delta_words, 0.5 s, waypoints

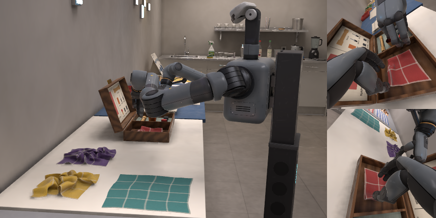R 2 431 1952, -1 100 -1, -50 -1 -87, 40, tips 17 18 124, 26 75 125, 6 75 125, -13 40 67. L -108 429 1859, 1 100 1, 14 1 -99, 40, tips 16 -19 123, 26 -75 125, 6 -75 125, -13 -41 66. Base. Camera 1415, 0 21 98, 100 -1 0

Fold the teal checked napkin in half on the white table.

R left 6 near 55 tipnear 1 cw 33 close 2t499501500i500499500m500499500r500500499 L left 22 down 4 near 86 ccw 9 close 1t500499500i500501500m500501500r500500500 B500500500
